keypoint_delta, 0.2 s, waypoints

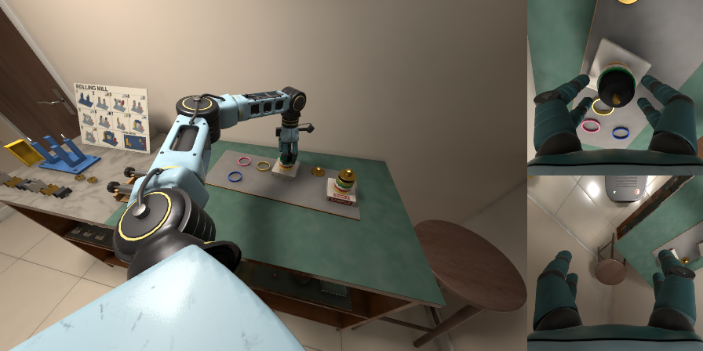R 344 64 27, 0 100 0, -59 0 80, 112, tips 19 -66 131, 19 66 131, -19 66 131, -19 -66 131. L 94 435 576, 1 100 0, 8 0 -100, 68, tips 18 42 131, 19 -42 131, -19 -42 131, -19 42 131. Base. Head 54 44. Camera 535, 0 69 72, 100 0 0

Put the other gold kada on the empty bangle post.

R500500499499500501499500501 L469473504516499495535499504t500500500i500500500m500500500r500500500 B500500500
